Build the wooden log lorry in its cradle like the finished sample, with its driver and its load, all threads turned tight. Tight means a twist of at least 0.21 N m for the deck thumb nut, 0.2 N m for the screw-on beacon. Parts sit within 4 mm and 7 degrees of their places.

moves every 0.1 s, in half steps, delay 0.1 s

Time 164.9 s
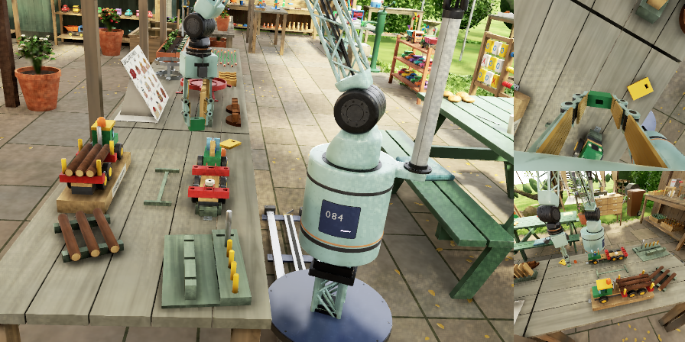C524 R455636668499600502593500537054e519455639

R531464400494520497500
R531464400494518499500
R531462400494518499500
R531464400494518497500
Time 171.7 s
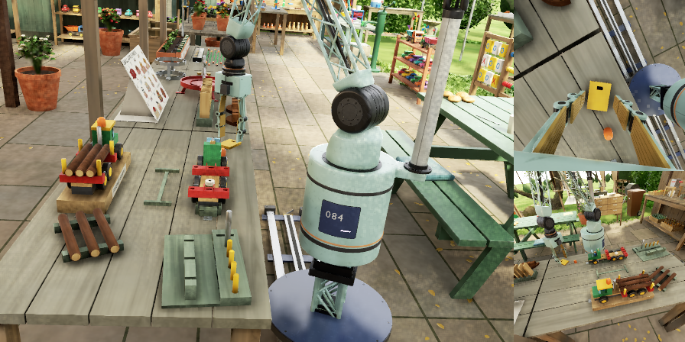C524 R486656692500600500584500446074e520462664

R496526501
R496530499
R500520498
R500510500
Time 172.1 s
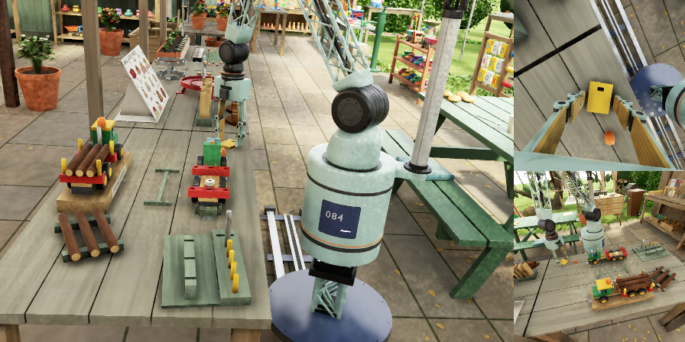C524 R485661692500600500584499446074e516465667

hold
R500500500
R500500500502500500460
R500500500500500500460
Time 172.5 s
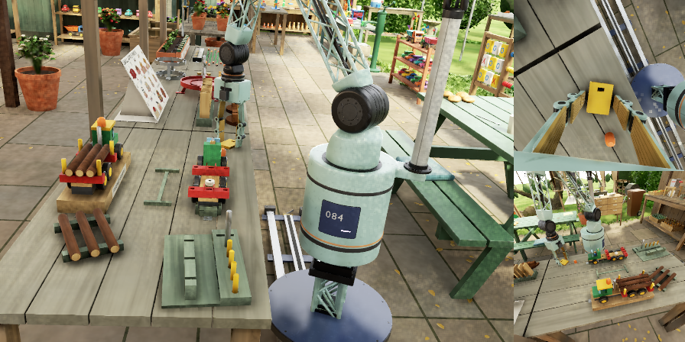C524 R485662692500600500584500446074e516466667

R500500500500500500460
R500500500500500500460
R500500500500500500490
R500500500500500500490
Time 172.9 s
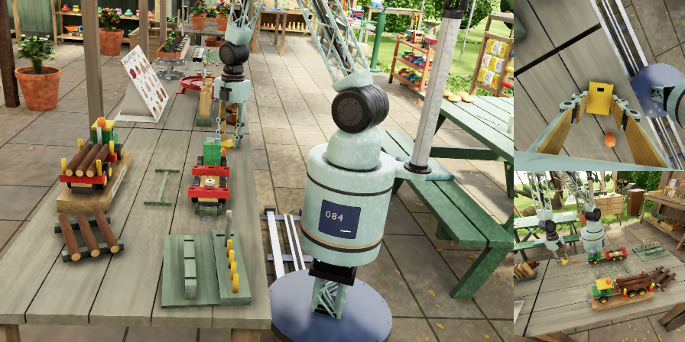C524 R485662692500600500584500446056e516466667

R500500500500500500490
hold
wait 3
R500482498500498500500
R499466496500494500500
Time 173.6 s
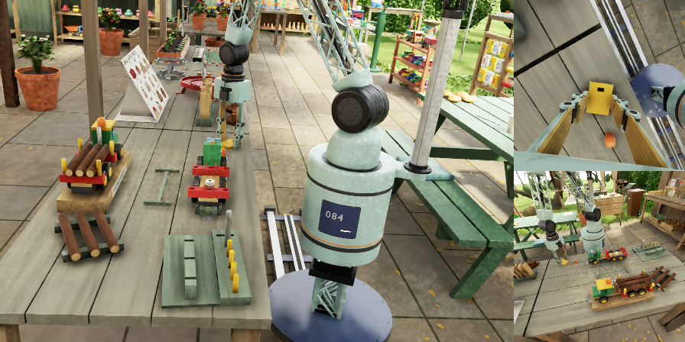C524 R485662692500600500584500446056e516466667

R500456490500484500500
R496460485500472500500
R497466481500466500500
R497474483500464500500
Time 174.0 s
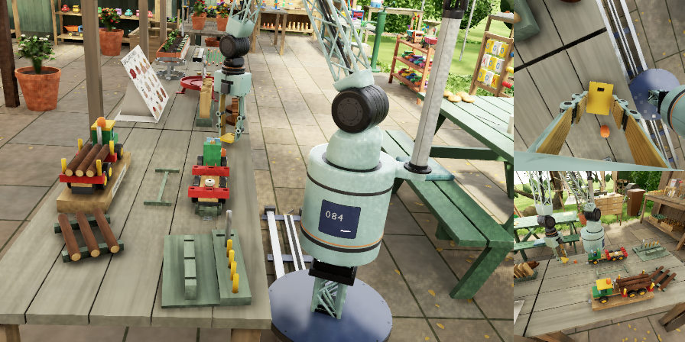C524 R485654690500600501590500456056e521460661

R497478483498464500500
R497478481498464500500
R497482479498462500500
R498484477500462500500
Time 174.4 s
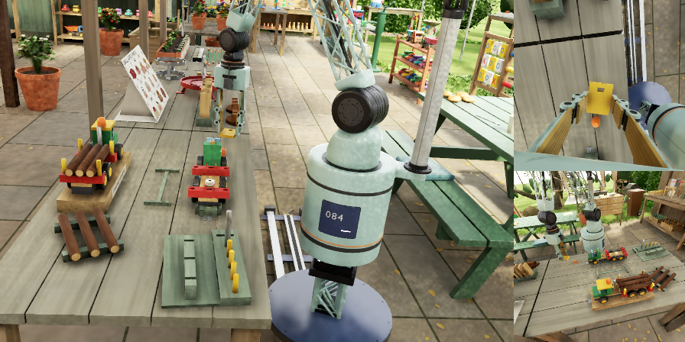C524 R484648686500600501599501483056e525457655

R497484479500464500500
R498482477498464500500
R498484477498464500500
R496486477498464500500
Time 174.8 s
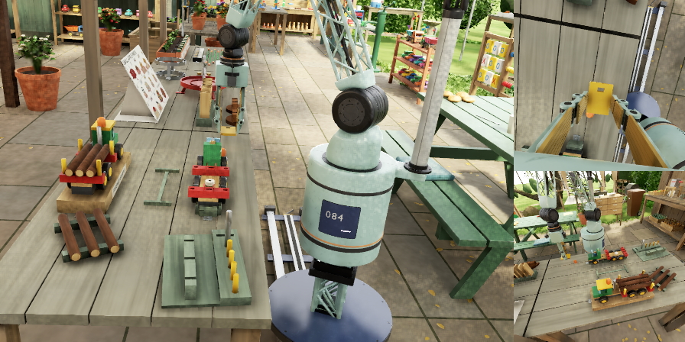C524 R484644681500600501599500512056e527454651

R496486477498464500500
R496486477498462500500
R496486475500462500500
R496488475500464500500
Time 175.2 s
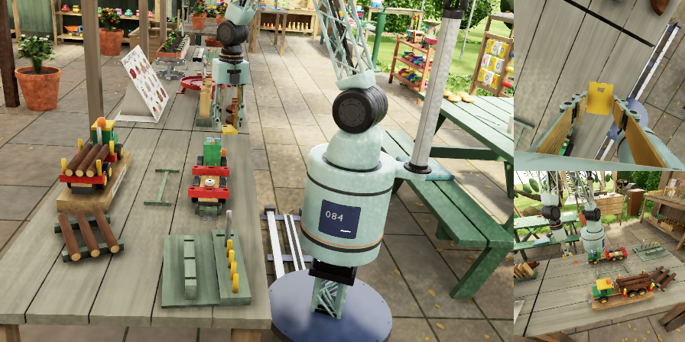C524 R483641676500600500592500539056e529452646

R496488477500464500500
R496488477498464500500
R496488475498462500500
R496488475498462500500
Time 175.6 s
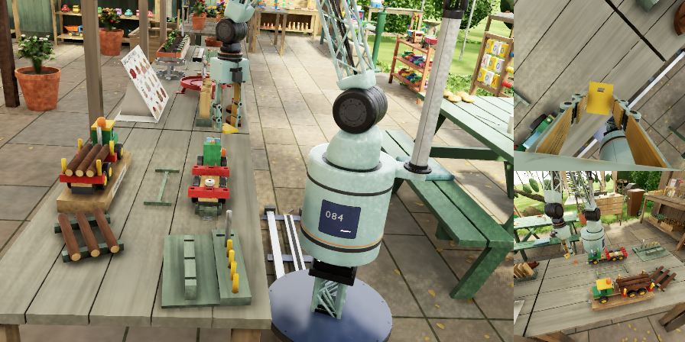C524 R482639671500600501577500563056e531450642

R496488475498464500500
R498490475498464500500
R498490475498464500500
R496490475500464500500
